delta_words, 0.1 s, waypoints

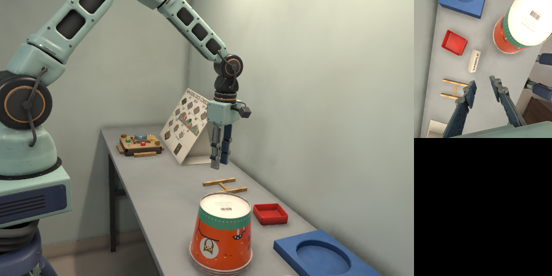R 66 357 902, 1 100 0, -56 1 -83, 40. Base. Camera 543, 2 31 95, 100 -7 0

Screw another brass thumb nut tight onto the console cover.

R right 19 near 23 ccw 4 B500500500
